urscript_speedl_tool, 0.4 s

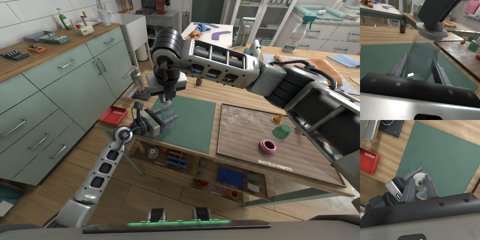R -52 299 348, -13 93 36, 95 0 32, 25. L -45 391 354, 72 21 66, 68 0 -74, 57. Base. Camera 460, 0 78 63, 100 0 0

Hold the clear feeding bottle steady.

speedl(in_tool([-0.012, 0.000, 0.035, -0.02, -0.01, -0.01]), a=5) # right
rq_move(254) # right
speedl(in_tool([0.000, 0.000, 0.000, 0.00, 0.00, 0.00]), a=5) # left
rq_move(146) # left
set_base([0.000, 0.000, 0.000])
